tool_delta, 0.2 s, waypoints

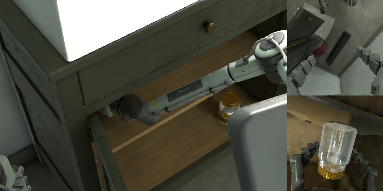R -213 895 895, -70 22 68, -70 0 -72, 94. L -227 643 318, 0 100 0, -17 0 -98, 116. Camera 1337, -4 73 68, 100 5 0

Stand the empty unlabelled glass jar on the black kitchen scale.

R498499501501500500506
